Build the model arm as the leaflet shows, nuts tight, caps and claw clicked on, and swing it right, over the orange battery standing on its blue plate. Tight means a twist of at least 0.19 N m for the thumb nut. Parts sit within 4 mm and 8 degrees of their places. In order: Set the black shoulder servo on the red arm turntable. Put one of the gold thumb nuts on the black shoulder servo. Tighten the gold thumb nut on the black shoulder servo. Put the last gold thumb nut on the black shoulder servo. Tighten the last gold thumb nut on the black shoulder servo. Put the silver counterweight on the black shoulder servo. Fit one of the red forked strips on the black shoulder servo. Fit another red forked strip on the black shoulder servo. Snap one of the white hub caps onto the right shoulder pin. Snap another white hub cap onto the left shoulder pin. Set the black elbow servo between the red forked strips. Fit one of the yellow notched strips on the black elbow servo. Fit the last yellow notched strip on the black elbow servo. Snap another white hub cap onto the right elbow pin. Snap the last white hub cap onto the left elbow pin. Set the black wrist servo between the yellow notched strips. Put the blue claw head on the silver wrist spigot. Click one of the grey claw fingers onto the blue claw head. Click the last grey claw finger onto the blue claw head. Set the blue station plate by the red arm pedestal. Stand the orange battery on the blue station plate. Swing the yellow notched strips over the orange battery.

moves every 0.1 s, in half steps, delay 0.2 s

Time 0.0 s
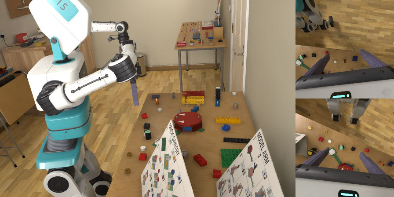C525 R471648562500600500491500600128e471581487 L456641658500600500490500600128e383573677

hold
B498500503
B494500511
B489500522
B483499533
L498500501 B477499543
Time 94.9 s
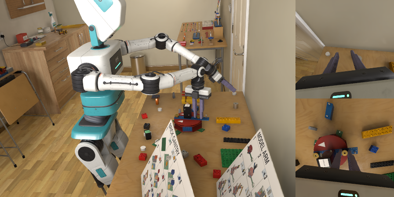C525 R552690575500600500579500439024e493615529 L615680636571571507510501400049e512604673

R500498500500614500500
R500498500500614500500
R500498500500616500500
R500498500500616500500
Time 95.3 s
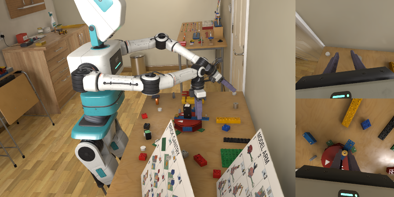C525 R552690575500600500503500400024e493616529 L615680636571571507510501400049e512604673

R500498500500616500500
R500498500500616500500e501510502
R500498500500616500500
R500498500500614500500
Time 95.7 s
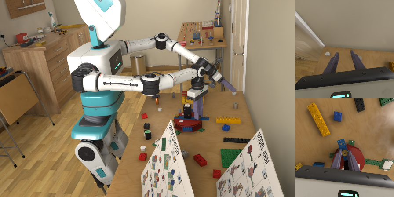C525 R552690575500600500424500435024e493616529 L615680636571571507510501400049e512604673

R500498500500614500500
R500498500499608502500
R500498500500568500500
hold
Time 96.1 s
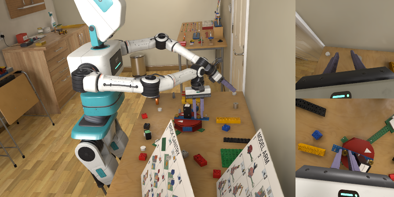C525 R552690575500600500401500517024e492618529 L615680636570571507510501400049e512604674

hold
R500498500500500500500
hold
R500498500500500500511
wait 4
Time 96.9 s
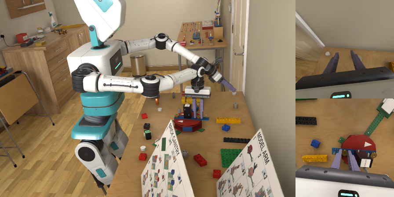C525 R552690575500600500407500536024e492618529 L615680636570571507510501400049e512604674

hold
R500500500500494500500
R500500500500460500500
R500500500500424500500
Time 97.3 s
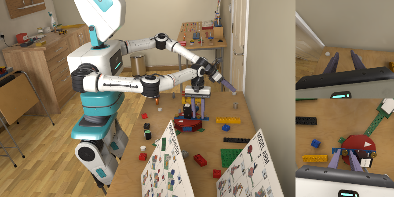C525 R552690575500600500406500535035e492618529 L615680636571571507510501400049e512604674

R500500500500408500500
R500500500500406500500
R500500500500406500500
R500498500500406500500
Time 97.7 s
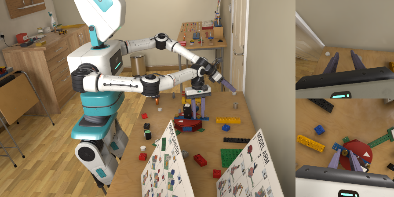C525 R552690575500600500402500479035e493618529 L615680636571571507510501400049e512604674

R500498500500408500500
R500500500500408500465
R500500500500406500500
R498498499500412500500
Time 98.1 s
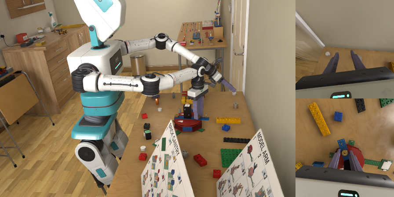C525 R552689575499600500440500420035e493617529 L615680636571571507510501400049e512604674

R498500499500446500500
hold
R500500500502498501500
hold
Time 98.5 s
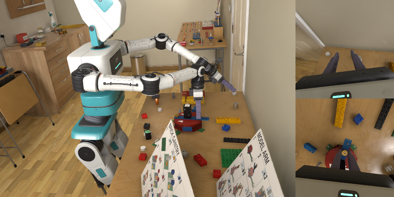C525 R552689575500600500487500401024e493616529 L615680636570571507510501400049e512604674

hold
hold
R498500499500540500500
R498500499500580500500
R500500500500594500500
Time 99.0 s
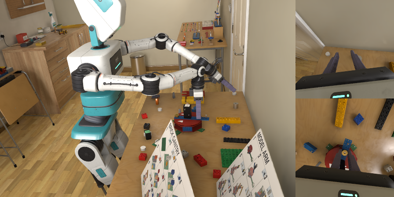C525 R552689575499600500483500402024e493616529 L615680636571571507510501400049e512604674

R500500500500594500500
R500500500500594500500
R500500500500594500500
R500500500500594500500
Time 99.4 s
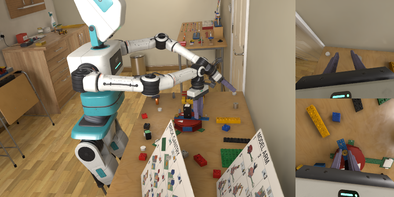C525 R552689575500600500422500437024e493617529 L615680636571571507510501400049e512604674

R500500500500594500500
R500500500500594500500
R500500500500588500500
R500500500500500500500
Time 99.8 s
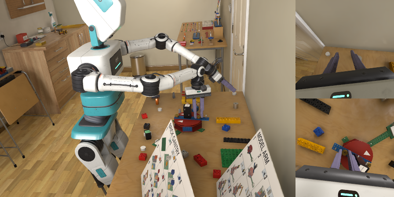C525 R552689575500600500400500503024e493617529 L615680636571571507510501400049e512604674

hold
hold
hold
hold
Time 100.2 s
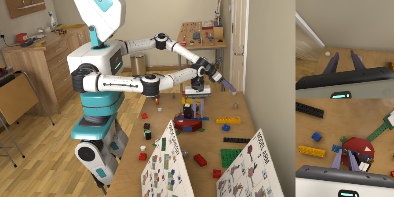C525 R552689575500600500401500513024e493617529 L615680636570571507510500400049e512604674

R501500498500502500500
R501500498500522500500
R501500498500544500500
R501500502500554500500
R501500504500554500500
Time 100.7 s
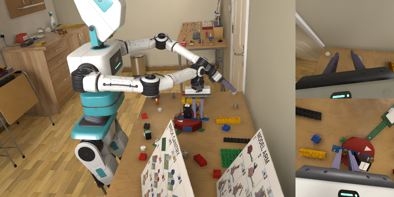C525 R552689575500600500403500524024e492617529 L615680636571571507510501400049e512604674

R501500504502534501500
R502500507502514499500
R502500507
hold
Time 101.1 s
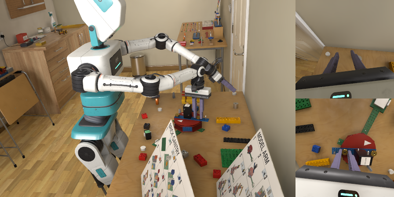C525 R551689574499600499413500550024e492618529 L615680636571571507510501400049e512604673

hold
R501500504
R499500502502502499511
R500500500
hold
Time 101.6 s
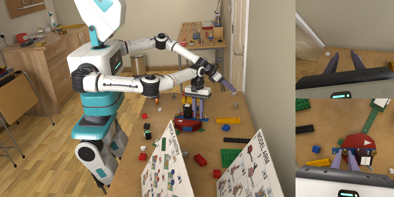C525 R551689574500600499414500551024e492618529 L615680636571571507510501400049e512604674

hold
hold
hold
R500480500 L494504484
R499458498 L490510465
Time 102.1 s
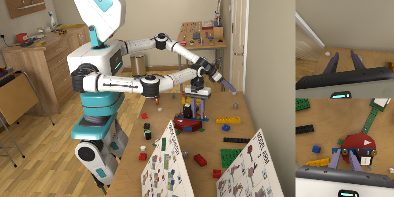C525 R551689574500600500414500552035e492618528 L615680636571571507510501400049e512604674

R498448491 L487514448
R497452482 L484516441
R493466460 L486522443
R490484436 L493526454
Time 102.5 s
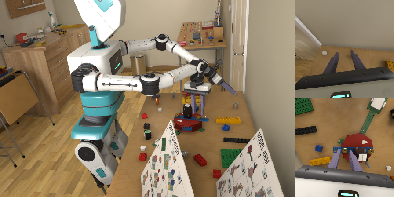C525 R551682573501600500414500552035e493614526 L613682629571571507510500400049e513605670

R487500412 L500532471
R485512399499500502500 L506530487
R484520401 L505518497
R483520411 L502504499
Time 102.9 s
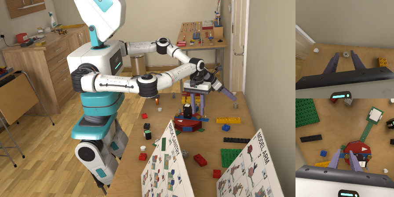C525 R549678560501600500414501552035e490612513 L611688619570571507510501400049e514609662

R486514429
R493508448
R497504474
R498502493
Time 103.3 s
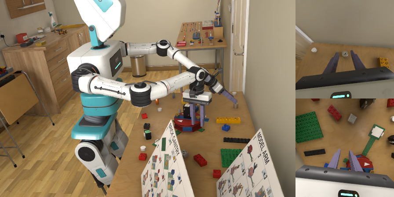C525 R546681541500600500414500552035e483614499 L612690619571571507510501400049e514611660

hold
hold
L506514502
L512526502498500499500
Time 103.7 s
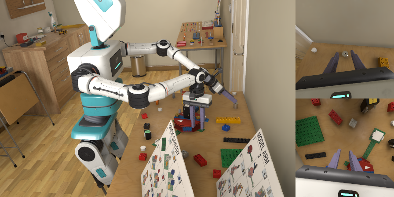C525 R545682537500600500414500552035e482615497 L612690619571571507510500400049e514611660

L512534502
L513534500
L513530500
L510524501500500500500
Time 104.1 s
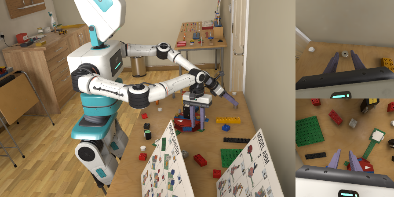C525 R545682537500600500414500552035e482615497 L614696619571571507510500400049e513615658

L506512502
L502502501
hold
hold
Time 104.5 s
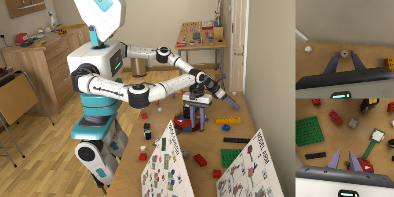C525 R545682537500600500414500552035e482615497 L616700620570571507510500400049e513620654

L500500500500500500460
L500500500500500500460
L500500500500500500460
hold
L500500500500500500468
hold
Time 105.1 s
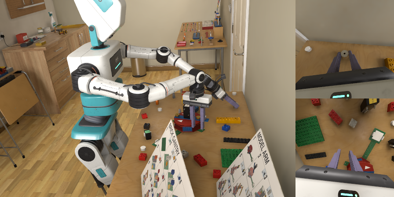C525 R545682537500600500414500552035e482615497 L616700619570571507510500400029e513620654

L500498500
L499482496500502500500
L500464487500508500500
L491446466500522500500e506454527
L479440446500534500500e503446539
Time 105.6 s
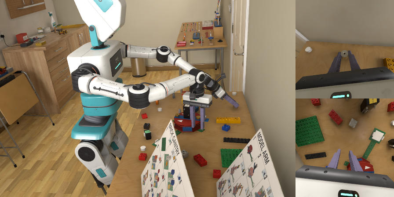C525 R545682537500600500414500552035e482615497 L616698619571571506508500400029e513619655

L462438426500546500500e502446542
Re500500500 L444440410500554500500e497448543
L428446405500558500500e494452540
L416452405500560500500
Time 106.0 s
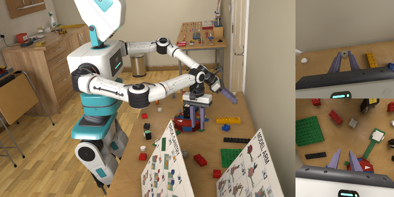C525 R545682537500600500414500552035e482614497 L609685605569570485479500402029e514608662

L406462411499560502500
L400470415499558502500
L395482420498558499500e494482519
L389492426498558499500
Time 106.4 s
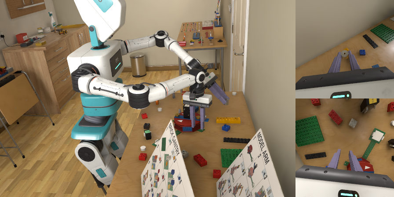C525 R545682537500600500414500552035e482615497 L590675586556571457439500421029e512599671

L397508441499554502500
L411522454499548502500
L440532471498534499500
L469530486498518499500
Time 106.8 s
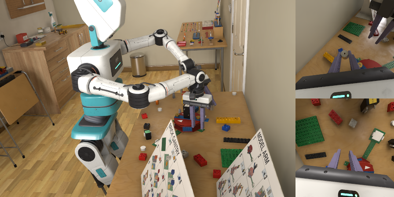C525 R545682537500600500414500552035e482615497 L567675571534571438412500452029e511598674

L487518494
L498506499500502500500
L500500500
hold
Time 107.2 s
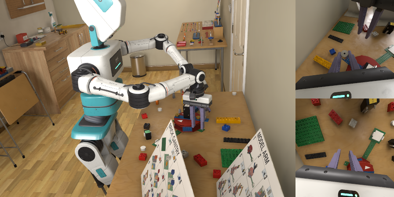C525 R545682537500600500414500552035e482615497 L561680569526570434407500464029e511605676

hold
hold
L500500500498500501500
L500504500
L500508500
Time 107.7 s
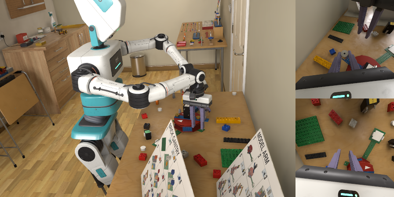C525 R545682537500600500414500552035e482615497 L561680568526570434407500464029e512605676

L500510500
L500512500
L500512500
L500510500
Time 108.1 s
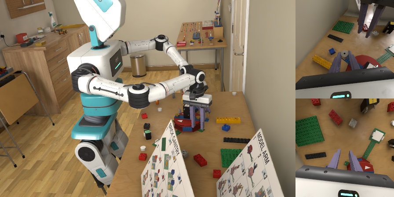C525 R545682537500600500414500552035e482615497 L561682569525570433407499464029e511607676

L500510500
L500510500
L500510500
L500510500
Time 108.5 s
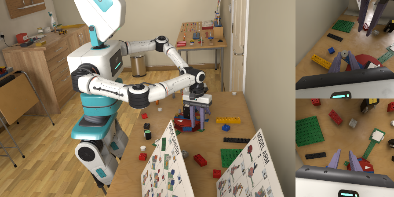C525 R545682537500600500414500552035e482615497 L561685568525570433407499464029e512608675

L500510500
L500510500
hold
hold
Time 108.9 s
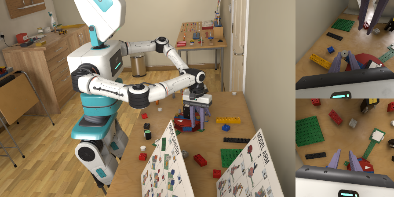C525 R545682537500600500414500552035e482615497 L561687568525570433407499464029e512610675

hold
L500502500500500500510
L500500500
hold
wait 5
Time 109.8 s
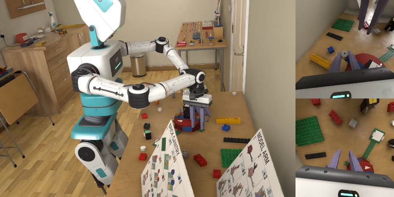C525 R545682537500600500414500552035e482615497 L561687568525570433407499464029e512610675

hold
L498482508
L495462517
L498454527500494500500
L501456538502488501482
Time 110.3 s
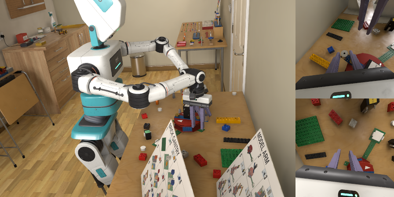C525 R545682537500600500414500552035e482615497 L561686569525570433407499464039e511609676

L503462559502480501500e482440538
L500472582500474500500e473450555
L495480601500470500500
L490488616501466502500
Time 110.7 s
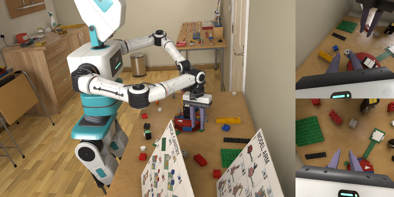C525 R545682537500600500414500552035e482615497 L561676578532570436411500455030e509598683

L491492620499466502500
L486498621500468500500e433516590
L484502623502468501500e430514579
L484506623501468502500e426518572
